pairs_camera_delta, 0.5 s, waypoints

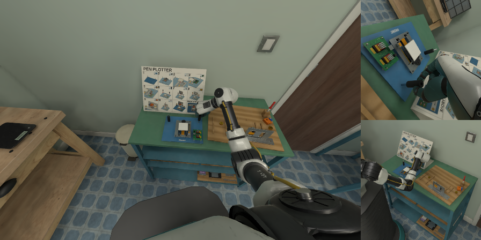R 123 -25 778, -7 36 93, -99 9 -11, 4, tips 16 33 124, 16 60 126, 7 44 65, -10 42 58, -22 41 53. Base. Head -15 48. Camera 655, 1 -65 -76

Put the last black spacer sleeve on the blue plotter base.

position x=+0 y=+18 z=+20 rotation rx=+0.0 ry=+0.1 rz=+0.0 grip=-4 thumb thumb_x=+1 thumb_y=+7 thumb_z=-2 index index_x=+1 index_y=-8 index_z=-2 middle middle_x=+0 middle_y=+0 middle_z=+1 ring ring_x=+0 ring_y=+0 ring_z=+0 little little_x=+0 little_y=+0 little_z=+0 | base forward=+0 left=+0 turn_left=+0.0
